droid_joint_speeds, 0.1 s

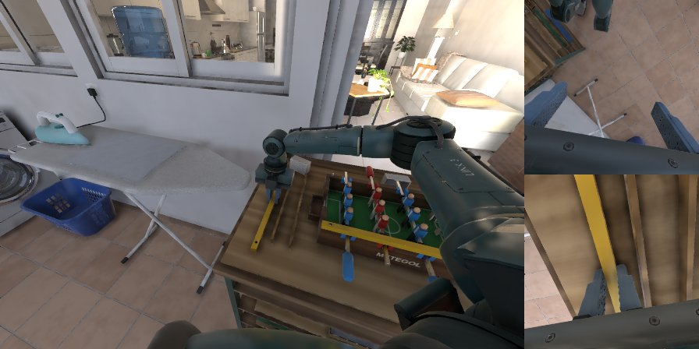R joints 89 42 -104 86 91 -76 -96, 515 -237 25, -1 1 -100, -65 -76 0, 15. L joints 3 135 40 115 149 -98 46, 266 232 394, 0 0 -100, 0 100 0, 110. Torso joints 399. Base. Head -22 38. Camera 109 -32 480, 73 -30 -61, -37 -93 0

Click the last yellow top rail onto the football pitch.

[0.11, 0.04, 0.06, 0.08, 0.05, -0.14, 0.02, 1.00, 0.01, -0.01, 0.00, 0.01, 0.00, 0.00, 0.00, 0.00, 0.001, 0.000, 0.000, 0.00, 0.00, 0.00]
